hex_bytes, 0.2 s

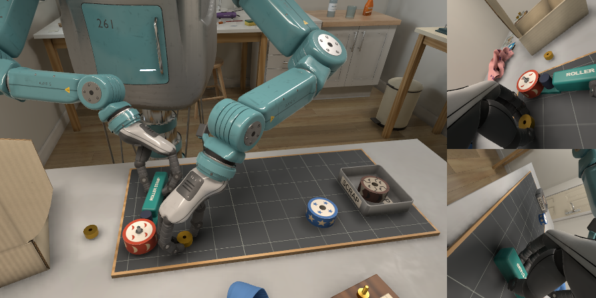R -135 420 456, -2 90 -44, 100 -1 -6, 21, tips 13 28 124, 21 64 125, 3 65 124. L -65 426 335, 0 100 0, 73 0 68, 20, tips 15 -30 124, 24 -66 125, 6 -65 125. Base. Camera 451, 0 58 82, 100 -1 0

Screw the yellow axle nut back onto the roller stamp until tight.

800800800800800800EEE8008008008008008008008008008017FF7E3800800800F2580080080080080080080080D7FE800800800
